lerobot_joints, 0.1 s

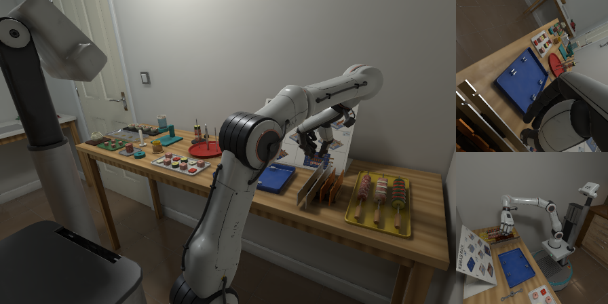R joints 22 18 69 3 109 -154, 643 -93 153, 34 -5 -94, 0 100 -5, 10, tips 21 51 177, 30 82 178, 6 82 178, -18 82 173, -40 85 155. Torso joints 292. Base. Camera -237 -270 529, 79 49 -38, 50 -86 -7
{"j1.pos": 22.5, "j2.pos": 18.0, "j3.pos": 69.4, "j4.pos": 3.5, "j5.pos": 108.9, "j6.pos": -154.0, "grip.pos": 7, "thumb_x.pos": 21.2, "thumb_y.pos": 50.9, "thumb_z.pos": 176.7, "index_x.pos": 29.8, "index_y.pos": 81.8, "index_z.pos": 178.2, "middle_x.pos": 5.8, "middle_y.pos": 82.0, "middle_z.pos": 178.0, "ring_x.pos": -17.7, "ring_y.pos": 82.3, "ring_z.pos": 172.9, "little_x.pos": -39.6, "little_y.pos": 85.5, "little_z.pos": 155.2, "t1.pos": 291.9, "forward.pos": 0.0, "left.pos": 0.0, "turn_left.pos": 0.0}

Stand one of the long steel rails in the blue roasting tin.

{"j1.pos": 22.5, "j2.pos": 18.1, "j3.pos": 68.8, "j4.pos": 3.2, "j5.pos": 109.5, "j6.pos": -153.9, "grip.pos": 7, "thumb_x.pos": 21.5, "thumb_y.pos": 50.6, "thumb_z.pos": 177.1, "index_x.pos": 29.8, "index_y.pos": 82.0, "index_z.pos": 178.8, "middle_x.pos": 5.8, "middle_y.pos": 82.2, "middle_z.pos": 178.1, "ring_x.pos": -17.7, "ring_y.pos": 82.2, "ring_z.pos": 172.9, "little_x.pos": -39.5, "little_y.pos": 85.4, "little_z.pos": 155.2, "t1.pos": 267.1, "forward.pos": -0.1, "left.pos": 0.2, "turn_left.pos": 0.0}
